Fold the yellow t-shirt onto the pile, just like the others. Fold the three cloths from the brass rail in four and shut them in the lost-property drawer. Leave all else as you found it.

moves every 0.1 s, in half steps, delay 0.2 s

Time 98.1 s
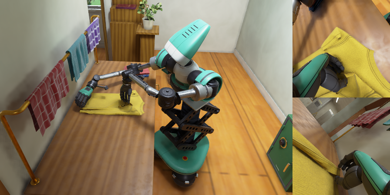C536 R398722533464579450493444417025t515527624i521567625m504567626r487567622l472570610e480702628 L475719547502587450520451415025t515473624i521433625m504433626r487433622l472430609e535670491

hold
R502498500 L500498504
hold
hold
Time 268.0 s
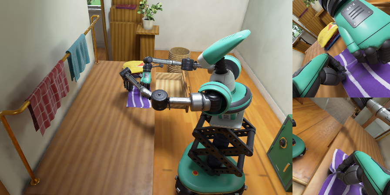C536 R510715573500600500490500401000t514538625i521550626m504551626r487548622l472549609e587683619 L478713577500600500490500400000t516458624i524449626m503448624r488453622l473451610e525674490

R502488500 L500488500
R502476500 L500476500
R502460498 L500462500
R502452498 L500454500
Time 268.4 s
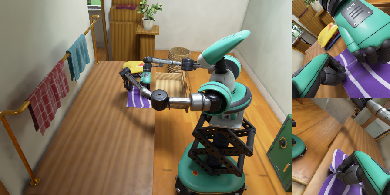C536 R510713573500600500490500401000t514538625i521550626m504551626r487548622l472549609e587682619 L478711577500600500490500400000t516458624i524449626m503448624r488453622l473451610e525673490

R500444498 L500444500
R502440500 L500438500
R502438500 L500438500
R502438500 L500438500
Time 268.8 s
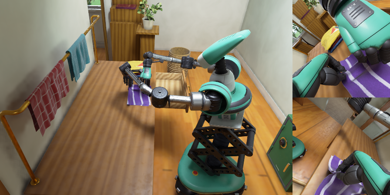C536 R510702573500600500490500401000t514538625i521550626m504551626r487548622l472549609e585677618 L478700577500600500490500400000t516458624i524449626m503448624r488453622l473451610e525668491

R500438500 L498438500
R500438500 L500438500
R502442500e496460492 L500442500e504464514
R502446500 L500448500
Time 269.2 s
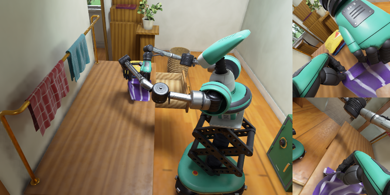C536 R510689573500600500490500401000t514538625i521550626m504551626r487548622l472549609e584670616 L478688577500600500490500401000t516458624i524448626m503448624r488453622l473451610e526663494

R502456500 L500456500
R502468498 L500468500
R500484500 L498482500
R500494500
